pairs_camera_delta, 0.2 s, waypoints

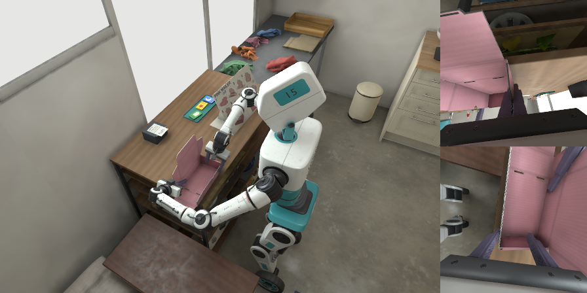R -36 110 1701, -16 59 79, -87 -47 17, 76. L -202 192 1670, 42 -17 89, -88 -32 36, 3. Base. Camera 2232, -4 -68 -73

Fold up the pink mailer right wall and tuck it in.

R: position x=+4 y=-23 z=-8 grip=-1 | L: position x=+0 y=+1 z=+0 rotation rx=-0.1 ry=-0.1 rz=+0.2 grip=-3 | base forward=+0 left=+0 turn_left=+0.0
